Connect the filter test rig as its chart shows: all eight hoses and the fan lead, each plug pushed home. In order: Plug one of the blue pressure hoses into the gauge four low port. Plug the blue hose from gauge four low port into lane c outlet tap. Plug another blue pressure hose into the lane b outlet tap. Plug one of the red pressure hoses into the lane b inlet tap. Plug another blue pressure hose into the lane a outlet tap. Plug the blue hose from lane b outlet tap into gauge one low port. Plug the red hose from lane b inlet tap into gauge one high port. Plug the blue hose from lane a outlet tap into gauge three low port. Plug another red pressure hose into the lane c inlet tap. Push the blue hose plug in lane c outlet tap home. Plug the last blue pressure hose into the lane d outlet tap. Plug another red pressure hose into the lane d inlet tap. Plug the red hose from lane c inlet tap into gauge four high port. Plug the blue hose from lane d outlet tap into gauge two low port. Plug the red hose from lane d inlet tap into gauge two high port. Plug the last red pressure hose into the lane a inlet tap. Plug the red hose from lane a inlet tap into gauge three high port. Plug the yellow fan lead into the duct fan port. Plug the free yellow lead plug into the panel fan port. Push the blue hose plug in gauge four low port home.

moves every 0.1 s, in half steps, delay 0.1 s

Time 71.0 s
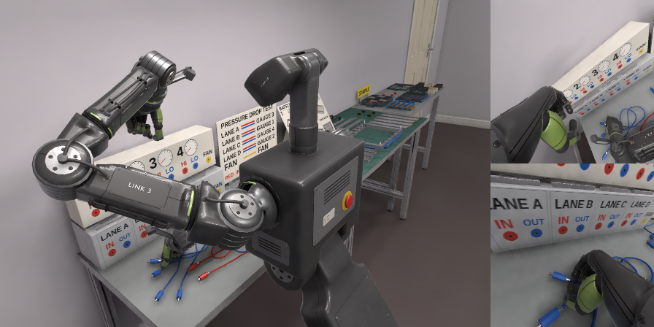C525 R417683466455589494486500599005t518532606i518561607m506543574r490540566l478539559e500635492 L430573455500600500573500432004t517467606i518439608m506456574r490460566l478461560e414555378

hold
hold
R504500499
Rt500499501
Ri500499500
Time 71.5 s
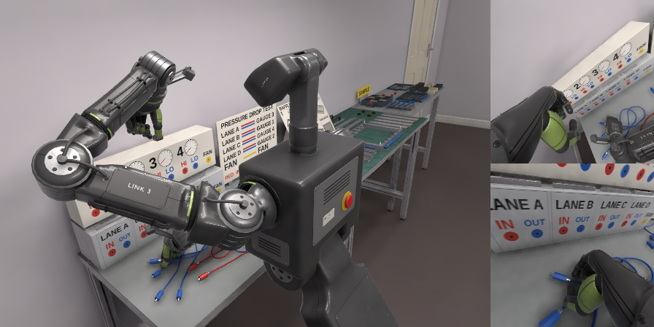C525 R417682466455589493486500599008t517530607i518562609m506543574r490540566l478539559e500635492 L430573455500600500573500432004t517467606i518439608m506456574r490460566l478461560e414555378

R503500497500498500500t500501500
R494502494500492500500t500501498
R487502493500488500500i500499499
R490502493t501501499
hold
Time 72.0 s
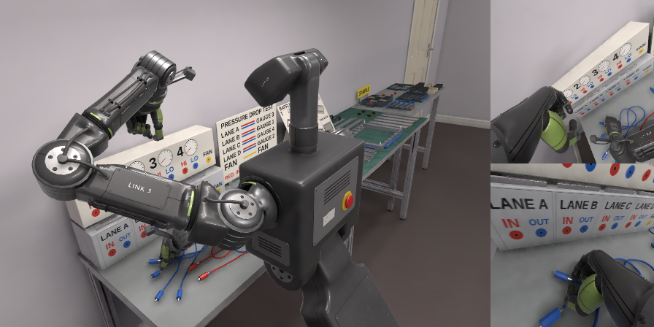C525 R415683464456589491480500598005t517532605i518561608m506543574r490540566l478539559e499635492 L430573455500600500573500432004t517467606i518439608m506456574r490460566l478461560e414555378

Rt501500500
Rt501503500i501496500
Rt501504501
Ri500496500
R501500501t500503501i500496501
